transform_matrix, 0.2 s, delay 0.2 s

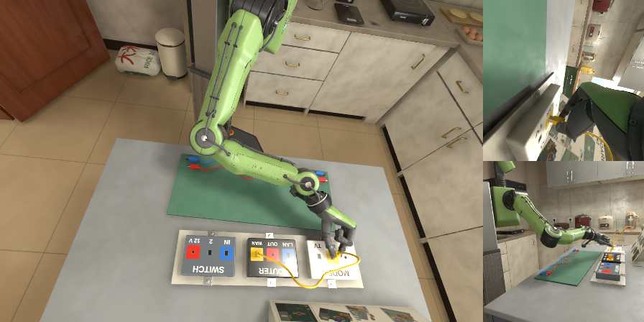R 532 -534 921, 39 -81 -45, 90 44 -1, 0, tips 16 35 124, 18 56 125, 6 45 63, -10 43 55. Base. Camera 252 -754 1538, -11 50 -86, 91 40 12
matrix: -0.207 0.899 0.385 0.532 0.398 0.437 -0.807 -0.534 -0.894 -0.014 -0.448 0.921; gripper: 0.000; thumb: 0.016 0.035 0.124; index: 0.018 0.056 0.125; middle: 0.006 0.045 0.063; ring: -0.010 0.043 0.055
base: 0.000 0.000 0.000

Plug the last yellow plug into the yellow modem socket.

matrix: -0.213 0.900 0.381 0.530 0.403 0.436 -0.805 -0.536 -0.890 -0.018 -0.455 0.916; thumb: 0.019 0.057 0.116; index: 0.020 0.033 0.114; ring: -0.010 0.042 0.056
